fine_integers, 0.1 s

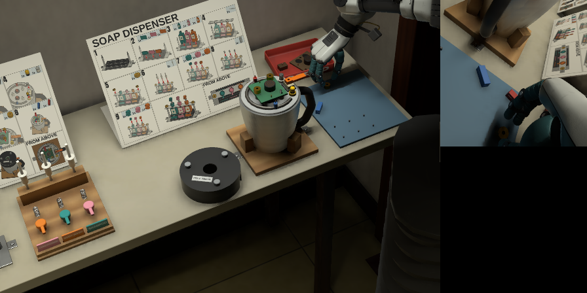R 321 -592 843, -1 0 -100, 81 59 0, 25, tips 15 27 124, 24 67 125, 7 67 125, -10 40 66, -22 39 59. Base. Camera 202 1001 2150, 19 -69 -70, -98 -20 -7
32058,-59250,84267,-14266,-27919,37,2453,1484,2715,12439,2397,6664,12542,661,6671,12523,-993,4049,6561,-2159,3927,5900,0,0,0

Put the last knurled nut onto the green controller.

32013,-59380,83148,-14294,-27984,167,2502,1481,2664,12433,2389,6719,12542,660,6667,12533,-995,4062,6535,-2133,3875,5828,6,2,1
